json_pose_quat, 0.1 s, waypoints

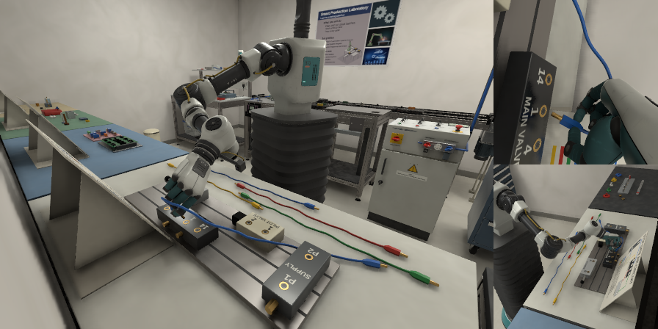R 361 -645 85, -20 -67 -72, 96 -28 -1, 1, tips 18 35 106, 19 58 108, 7 45 62, -10 43 55, -22 42 50. Base. Camera 841 -698 385, -82 43 -38, 46 89 0
{"arm": {"position": [0.361, -0.645, 0.085], "rotation": [0.223, 0.740, 0.559, -0.301], "gripper": 0.001, "thumb": [0.018, 0.035, 0.106], "index": [0.019, 0.058, 0.108], "middle": [0.007, 0.045, 0.062], "ring": [-0.010, 0.043, 0.055], "little": [-0.022, 0.042, 0.050]}, "base": [0.000, 0.000, 0.000]}

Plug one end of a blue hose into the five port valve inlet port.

{"arm": {"position": [0.360, -0.650, 0.074], "rotation": [0.224, 0.740, 0.559, -0.300], "gripper": 0.000, "thumb": [0.019, 0.048, 0.099], "index": [0.021, 0.046, 0.100]}}
